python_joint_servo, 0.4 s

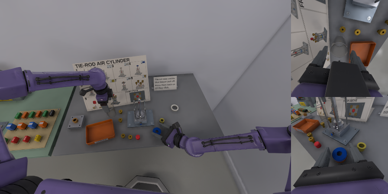R joints 86 46 43 123 -54 36 110, 410 -31 38, 50 74 -45, 83 -56 0, 61. L joints 117 49 44 102 -56 -74 -15, 504 264 106, 0 0 -100, -98 -19 0, 74. Torso joints 821. Base. Head 6 51. Camera 126 8 681, 62 6 -78, 10 -99 0
right.servo_j([1.504, 0.798, 0.755, 2.146, -0.947, 0.624, 1.921])
right.gripper.move(0.061)
left.servo_j([2.037, 0.847, 0.776, 1.780, -0.971, -1.296, -0.265])
left.gripper.move(0.074)
torso.move(0.821)
base.move(0.000, 0.000, 0.000)
head.move(0.102, 0.898)

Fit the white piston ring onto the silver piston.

right.servo_j([1.507, 0.945, 0.896, 2.013, -1.072, 0.289, 2.217])
